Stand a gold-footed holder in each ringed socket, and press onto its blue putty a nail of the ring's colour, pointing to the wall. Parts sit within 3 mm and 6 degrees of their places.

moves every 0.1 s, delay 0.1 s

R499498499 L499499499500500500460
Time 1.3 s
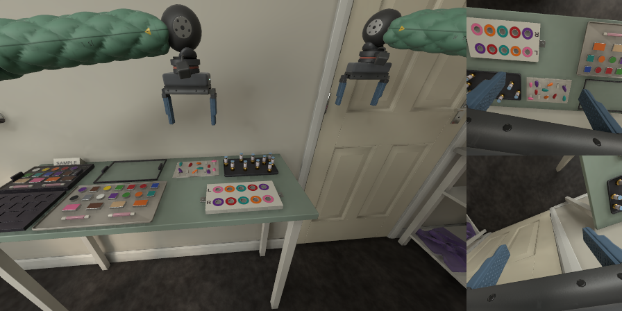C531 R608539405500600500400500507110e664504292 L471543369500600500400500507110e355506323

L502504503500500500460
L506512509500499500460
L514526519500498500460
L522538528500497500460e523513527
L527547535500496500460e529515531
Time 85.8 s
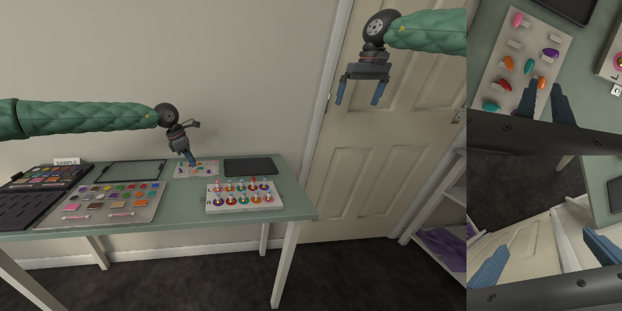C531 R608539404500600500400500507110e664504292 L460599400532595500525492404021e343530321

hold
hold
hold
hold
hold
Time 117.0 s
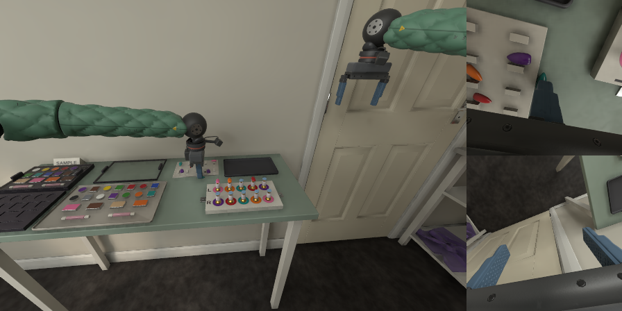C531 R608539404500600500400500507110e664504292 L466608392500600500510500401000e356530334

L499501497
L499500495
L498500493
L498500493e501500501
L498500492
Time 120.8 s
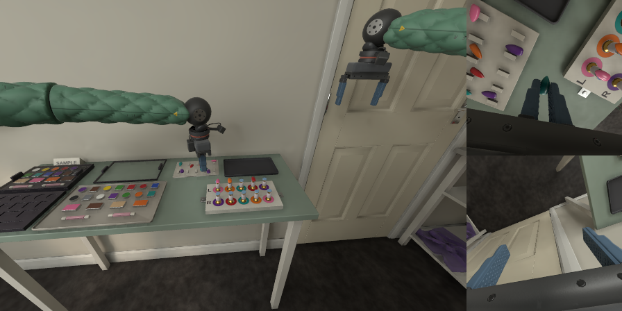C531 R608538404500600500400500507110e664504292 L474593385500600500543500410013e360520334

L548496480500451500500e542481520
L547499480500451500500e543482519
L547499480500450499500e545481517
L539502482500456499500
L529506486500465499500
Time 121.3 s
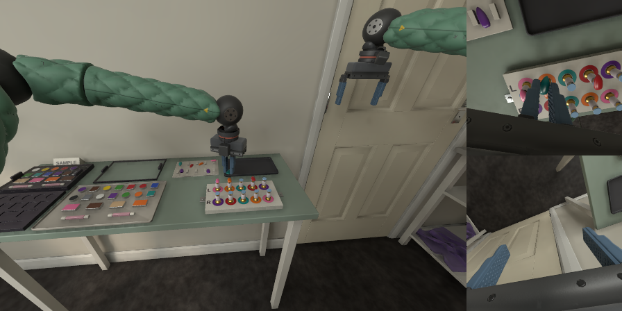C531 R608538404500600500400500507110e664504292 L501591374500600500598500483013e384505343

L515507493500479500500
L506504497500490500500
hold
hold
L499498498
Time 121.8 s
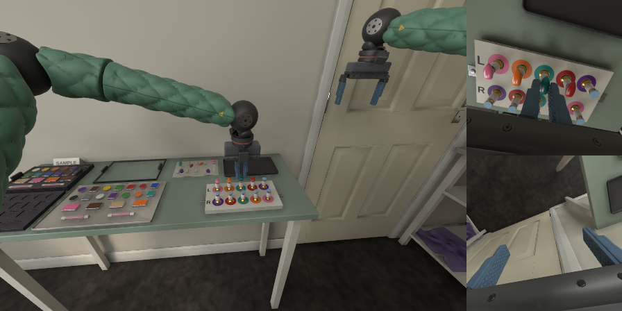C531 R607538404500600500400500507110e664504292 L507594372500600500600500509013e388504345

hold
hold
L499498499
hold
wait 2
L499503499
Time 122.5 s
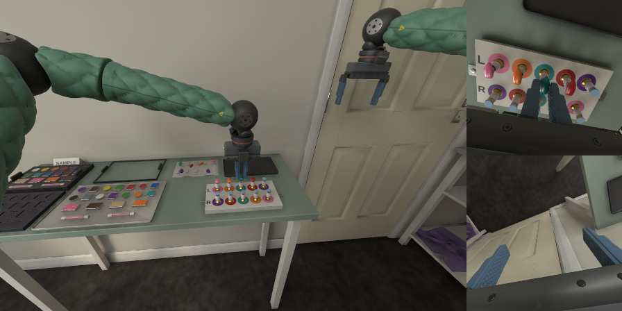C531 R608538404500600500400500507110e664504292 L507593372500600500600500509013e388504345

L499506499
L499506499
L499502499501500500510
L499500499501500500509
hold
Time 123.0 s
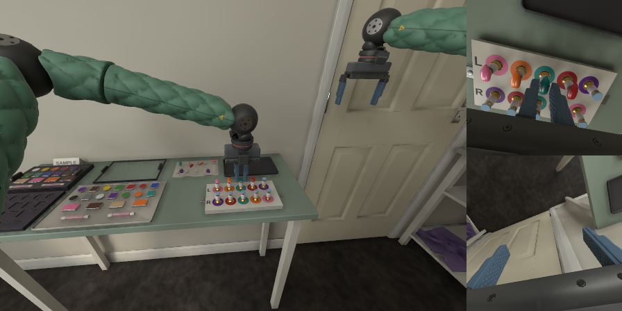C531 R608538404500600500400500507110e664504292 L507596372500600500600500509023e389505345

hold
L499498499
L499494499
L500490499
L500491499
hold
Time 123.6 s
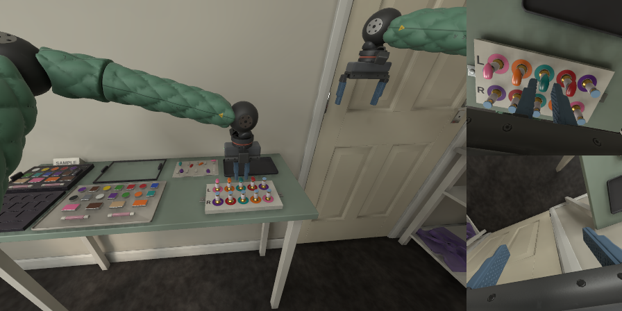C531 R608538404500600500400500507110e664504292 L507594372500600500600500509022e388504345

hold
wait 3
L499499500
hold
hold
hold
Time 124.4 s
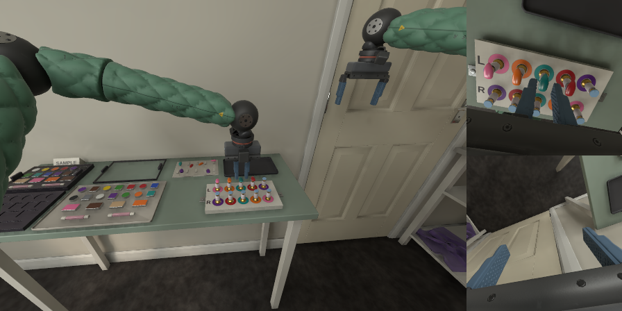C531 R608538404500600500400500507110e664504292 L507594372500600500600500509022e388504345

L499499499500500500477
hold
hold
L499498499
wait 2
L499500499
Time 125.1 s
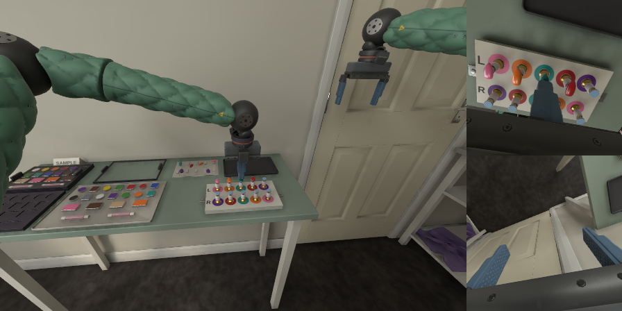C531 R608538404500600500400500507110e664504292 L507594372500600500600500509000e388504345

L499503499
L499505499
L499505499
L499504499
hold
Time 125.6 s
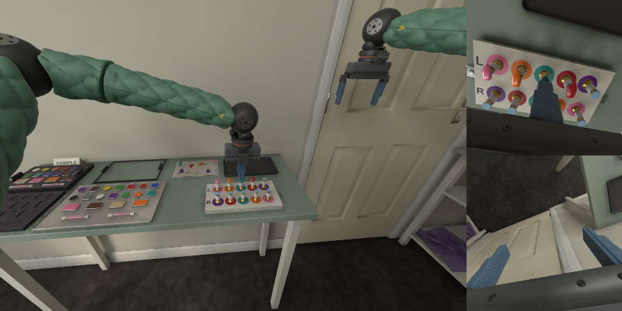C531 R608538404500600500400500507110e664504292 L507595372500600500600500509000e389505345

hold
L498495500500502499500
L495488502500506499522e498500499
L487486507500519500500e491505498
L479490511500532500500e484514499
L470496517500542500500e476523499
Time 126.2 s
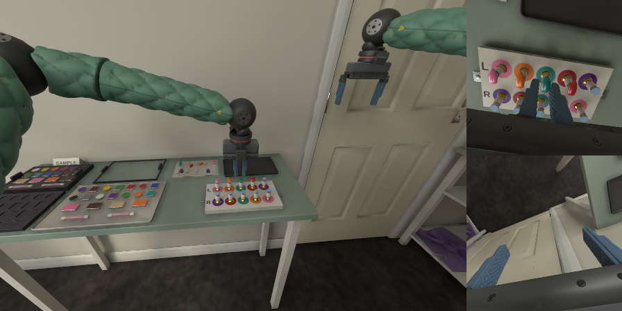C531 R608538404500600500400500507110e663504292 L505592373500600500600500496022e386505344

L463498523500547500500e472526497
L460499525500550500500e471527495
L459499525500551500500e472526494
L461498524500549500500e476523494
L460499524500548500500e476522493
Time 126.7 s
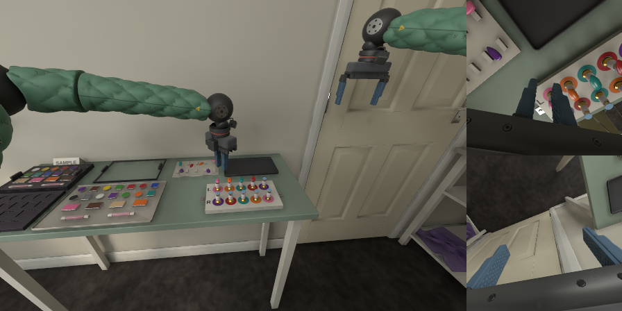C531 R608538404500600500400500507110e664504292 L488591385500600500566500425022e371515340

L461500523500548500500e479521493
L462499523501547500500e482520494
L462498524501548500500e484518494
L461499524500548500500e485517494
L462499523500547500500e488515495
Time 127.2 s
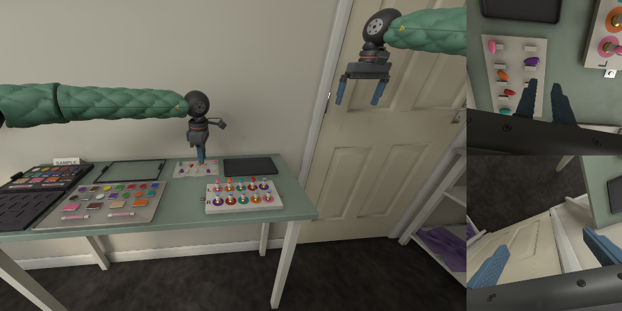C531 R608538404500600500400500507110e664504292 L468591398500600500486500401022e358525334

L462499523501547500500e489514495
L462501524501548500500
L463510523500548500500
L466519521500547500500
L475521515500538500500e497518502
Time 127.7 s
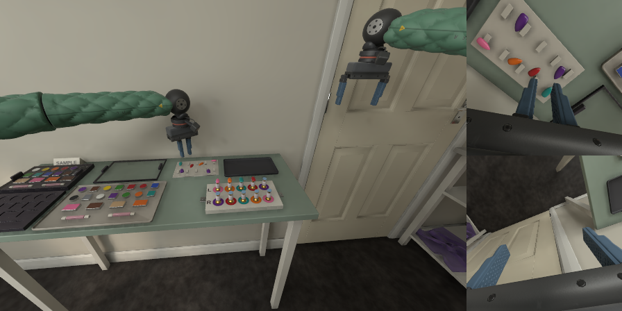C531 R608538404500600500400500507110e664504292 L447594411501600499412500452022e349535329

L483516510501528500500e500512503
L492507504501515501500e503505504
L497501500
L500499499
hold
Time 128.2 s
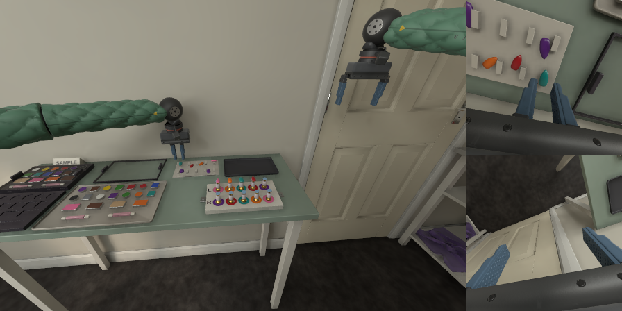C531 R608538404500600500400500507110e664504292 L441600415500600500401500485022e348537329

hold
hold
L500498499
hold
L501498499
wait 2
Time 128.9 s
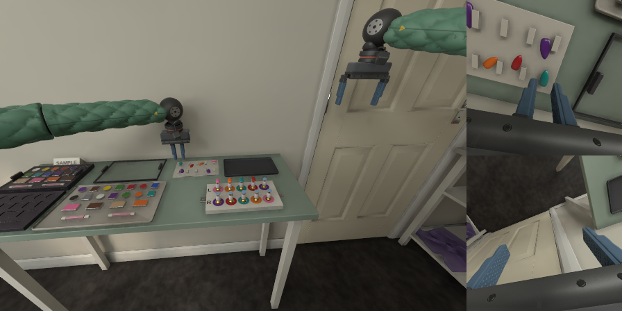C531 R608538404500600500400500507110e664504292 L441600415500600500401500484022e348537329

hold
L499505499500498500500
L499511499500496500500
L499514499
L499512499
L499508499
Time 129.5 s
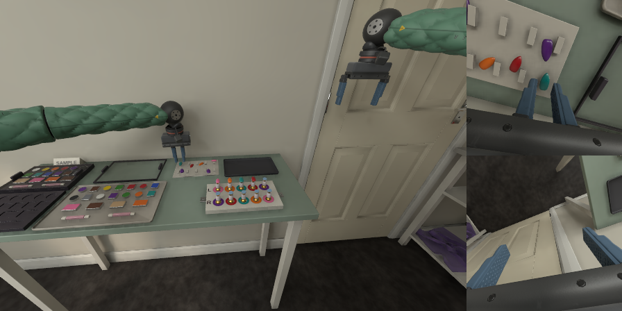C531 R608538404500600500400500507110e664504292 L441604415500600500402500481022e348539329

L500503499
hold
L500499499500500500488
hold
hold
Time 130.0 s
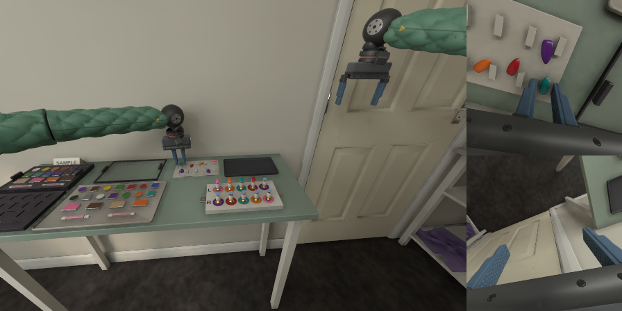C531 R608538404500600500400500507110e664504292 L441607415500600500402500481014e348540329

hold
hold
L499498499500500499496
L499498499500500499504
hold
L500499499
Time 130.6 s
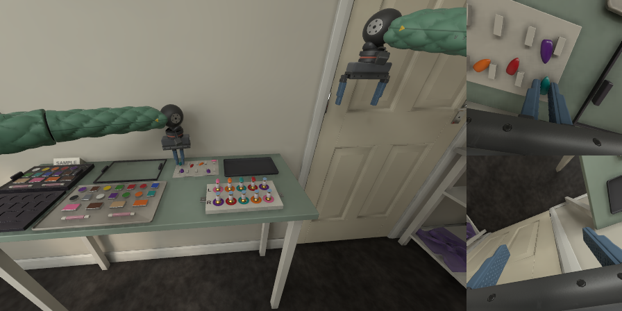C531 R608538404500600500400500507110e664504292 L441607415501600500402500481013e348540329

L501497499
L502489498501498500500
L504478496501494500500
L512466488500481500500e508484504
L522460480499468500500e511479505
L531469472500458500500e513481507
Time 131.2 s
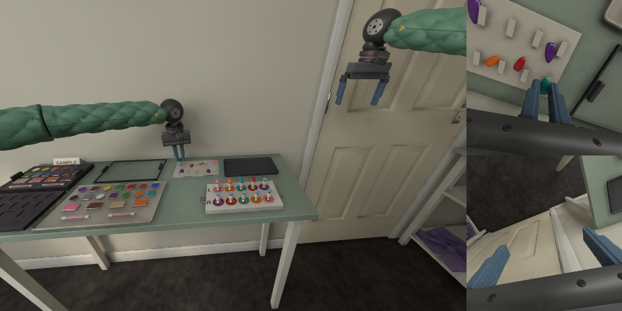C531 R608538404500600500400500507110e664504292 L443599413501600500405501469013e348536329

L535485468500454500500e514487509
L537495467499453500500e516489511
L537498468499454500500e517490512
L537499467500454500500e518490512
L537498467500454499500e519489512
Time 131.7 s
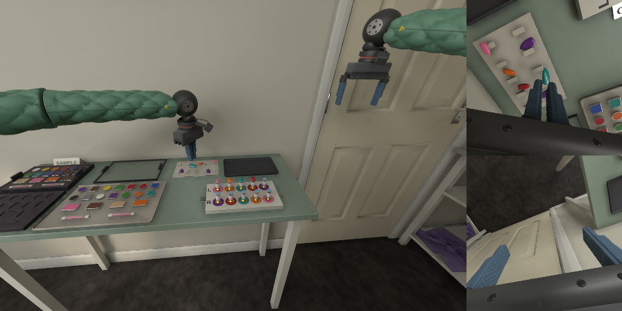C531 R608538404500600500400500507110e664504292 L461591398500600500456500410007e353527331

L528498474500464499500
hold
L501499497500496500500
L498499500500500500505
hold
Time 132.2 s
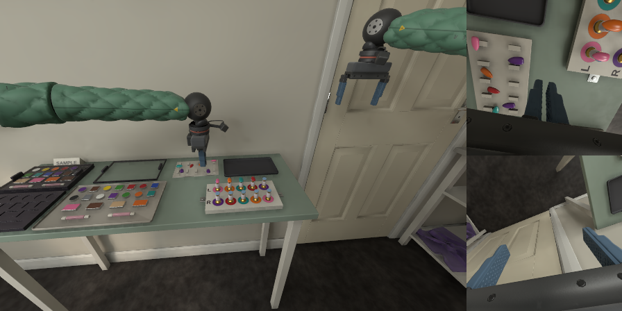C531 R608538404500600500400500507110e664504292 L472591388500600500502500400007e358523334

hold
L489499505500499500510
L477499513500498500500
L460499523500497500500
L447502531500496500500e480512487
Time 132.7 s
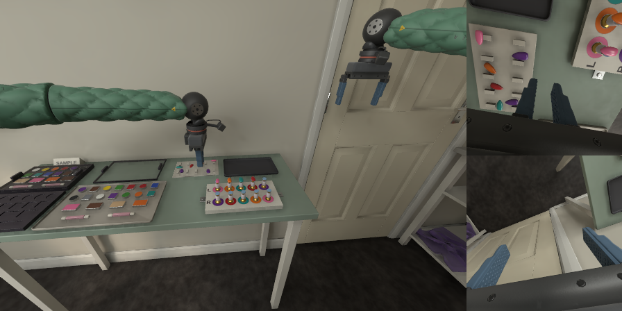C531 R608538404500600500400500507110e664504292 L468591391500600500503500400022e356524332

L439513536500495499500e479516486
L441523535500495499500e483519490
L454525527500496500500
L470519518
L485510509501499501500
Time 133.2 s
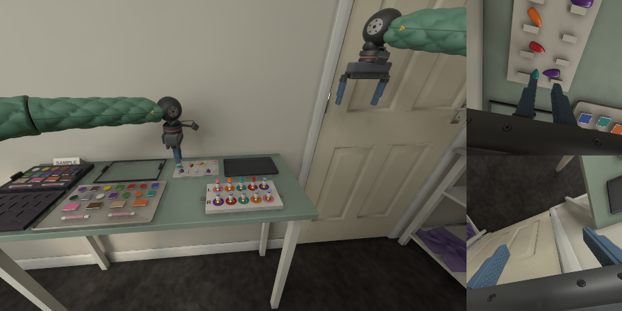C531 R608538404500600500400500507110e664504292 L440600409501600499511499401022e345532324

hold
hold
hold
hold
hold
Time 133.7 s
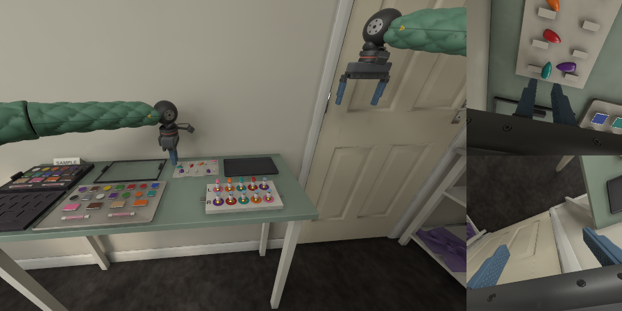C531 R608538404500600500400500507110e664504292 L437602410500600500512500401022e344533324

L501505499500498500500
L501511498500497500500
L500513498
L500511498
L500508499
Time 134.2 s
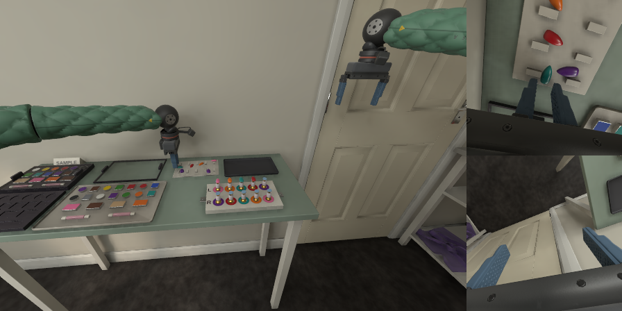C531 R608538404500600500400500507110e664504292 L437606410500600500514500401022e344534325

L500504499
hold
L500499499500500500495
hold
hold
L500498499500500499495
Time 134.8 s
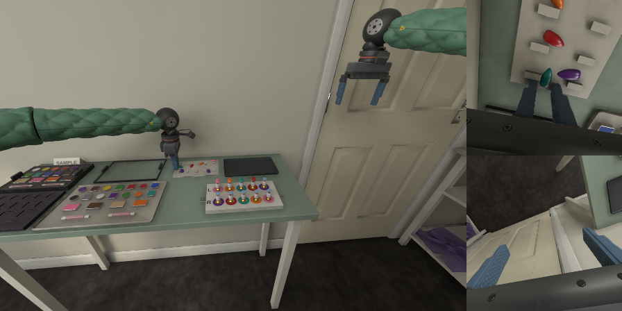C531 R608538404500600500400500507110e664504292 L437608410500600500514500401017e345536325

hold
L499499499501500500496
hold
L500498499500500500496
L500498499500500500505
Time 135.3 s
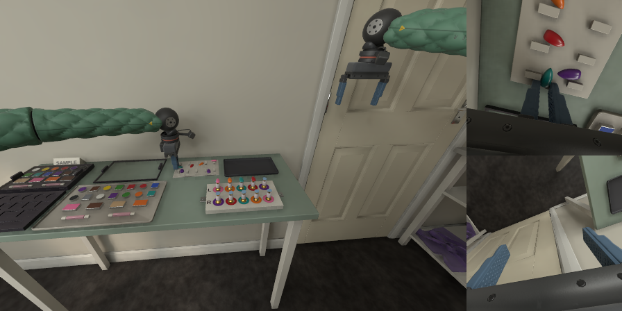C531 R608538404500600500400500507110e664504292 L437608410500600500514500401014e344536325

hold
hold
L500489499500499500500
L503478497500498500500e505492503
L513464489500494500500e507485503
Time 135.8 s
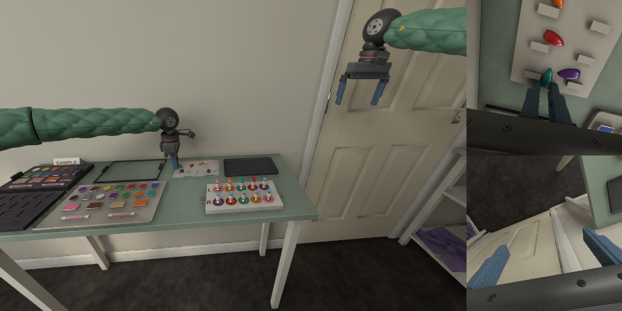C531 R608538404500600500400500507110e664504292 L437607410500600500515500401013e344535325

L524458479500488500500e511481505
L537464470500480500500e514481508
L546479463499473500500e519483513
L549492461499469500500e522486516
L549497460500466500500e524486517
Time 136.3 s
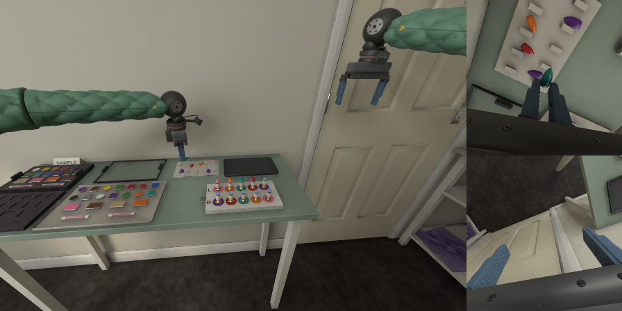C531 R608538404500600500400500507110e664504292 L452591399500600500541500409013e348526326

L549500460500465499500e527486518
L549498460500466499500
L551499459500465499500
L550499459500465500500e536483521
L549499460499466500500e539481520
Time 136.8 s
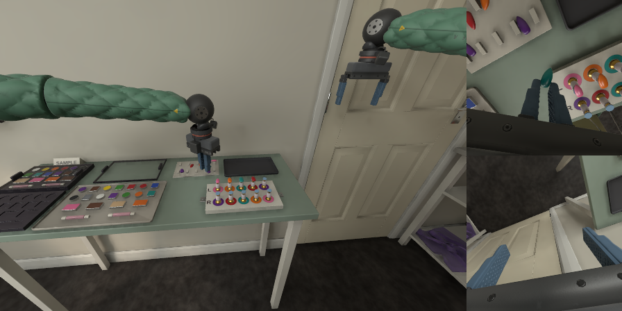C531 R608538404500600500400500507110e664504292 L478591378500600501586500449013e361516333

L549498460499466499500e542480519
L547499461500469499500e543483518
L544500464500473499500e544483516
L535504471500480499500e537490514
L523507480500487500500
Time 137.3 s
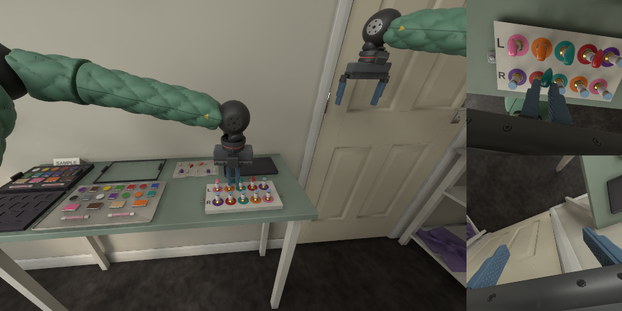C531 R608538404500600500400500507110e664504292 L502591359500600501600500503013e381505341

L509505490500494500500
hold
hold
hold
L500503500500499500500
